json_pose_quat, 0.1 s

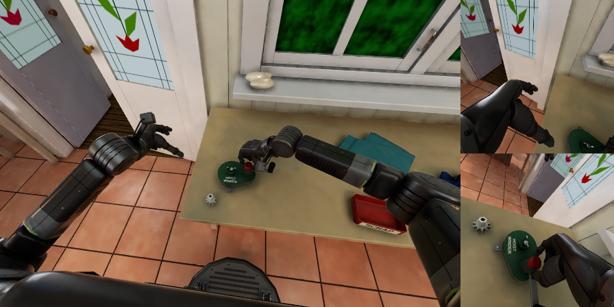R 482 -11 93, 0 0 -100, 53 85 0, 11, tips 13 29 124, 20 66 125, 6 43 69, -10 40 61, -21 40 55. L 454 244 225, 39 -51 -77, -79 -61 0, 96, tips 15 12 123, 24 -105 124, 6 -106 125, -10 -40 66, -21 -39 60. Base. Head 7 51. Camera 74 10 679, 61 8 -79, 12 -99 0
{"right": {"position": [0.482, -0.011, 0.093], "rotation": [0.000, -0.278, -0.961, 0.002], "gripper": 0.011, "thumb": [0.013, 0.029, 0.124], "index": [0.020, 0.066, 0.125], "middle": [0.006, 0.043, 0.069], "ring": [-0.010, 0.040, 0.061], "little": [-0.021, 0.040, 0.055]}, "left": {"position": [0.454, 0.244, 0.225], "rotation": [0.150, 0.844, -0.413, 0.307], "gripper": 0.096, "thumb": [0.015, 0.012, 0.123], "index": [0.024, -0.105, 0.124], "middle": [0.006, -0.106, 0.125], "ring": [-0.010, -0.040, 0.066], "little": [-0.021, -0.039, 0.060]}, "base": [0.000, 0.000, 0.000], "head": [0.121, 0.889]}

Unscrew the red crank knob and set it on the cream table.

{"right": {"position": [0.483, -0.010, 0.095], "rotation": [0.000, -0.236, -0.972, 0.002], "gripper": 0.000, "thumb": [0.018, 0.055, 0.114], "index": [0.019, 0.040, 0.115], "middle": [0.006, 0.043, 0.066], "ring": [-0.010, 0.041, 0.058], "little": [-0.021, 0.040, 0.053]}, "left": {"position": [0.453, 0.244, 0.225], "index": [0.023, -0.106, 0.124]}, "head": [0.119, 0.889]}
